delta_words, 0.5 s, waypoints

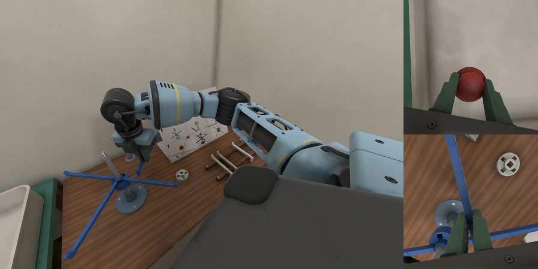R -202 356 326, 1 100 9, 99 0 -11, 9. L -598 361 -127, -17 91 38, 92 1 39, 34. Base. Head -50 38. Camera 1296, 0 61 79, 100 0 0

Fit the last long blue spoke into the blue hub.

R left 68 down 11 away 18 close 9 L right 0 close 12 B500500500
